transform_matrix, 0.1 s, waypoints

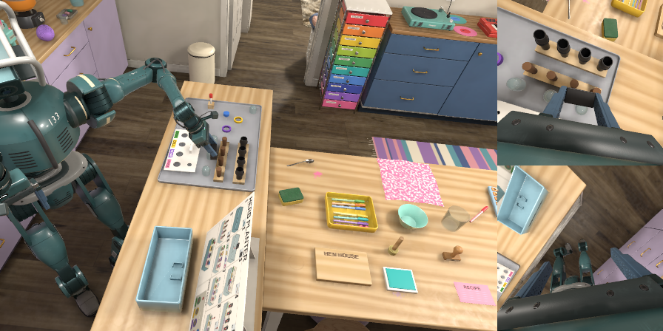R 383 -165 378, 0 0 -100, 0 -100 0, 110. L 341 509 128, 35 36 -86, 71 -70 0, 49. Base. Camera 1055 -180 1084, -42 55 -72, 74 66 7
right matrix: 1.000 -0.001 0.000 0.383 -0.001 -1.000 0.001 -0.165 0.000 -0.001 -1.000 0.378; gripper: 0.110
left matrix: 0.607 0.713 0.353 0.341 0.616 -0.702 0.357 0.509 0.502 0.001 -0.865 0.128; gripper: 0.049
base: 0.000 0.000 0.000

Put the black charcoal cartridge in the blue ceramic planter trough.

left matrix: 0.620 0.702 0.350 0.382 0.611 -0.712 0.346 0.414 0.492 -0.001 -0.870 0.130; gripper: 0.046
